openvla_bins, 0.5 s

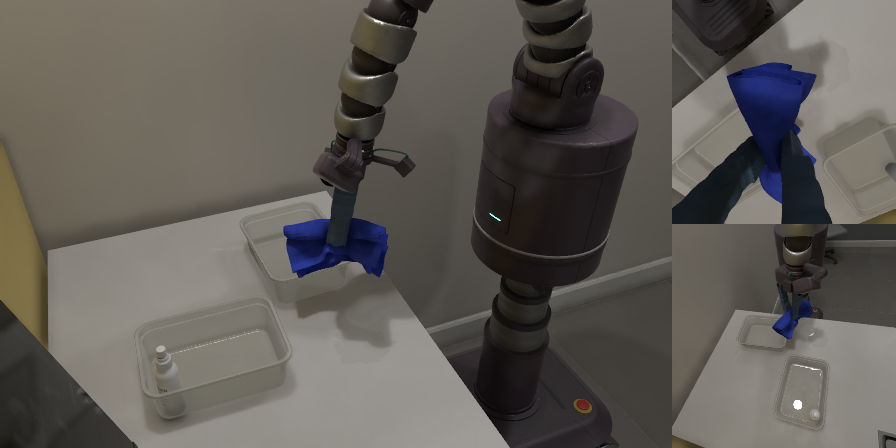R 2 23 1140, -15 81 57, -8 57 -82, 19. Camera 835, -2 -82 -57

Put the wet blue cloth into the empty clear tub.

103 110 152 130 186 168 0
